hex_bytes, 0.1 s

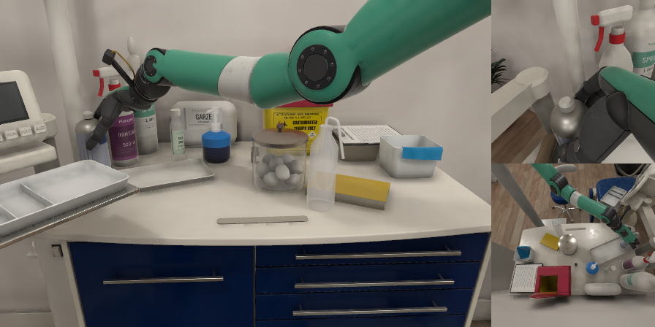R -362 255 825, -60 77 -22, -34 0 94, 58, tips 22 19 153, 30 97 155, 5 98 154. Camera 388, 0 37 93, 100 1 0

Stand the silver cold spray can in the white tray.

80080080080080080081E8017BC80780282E80780281B806
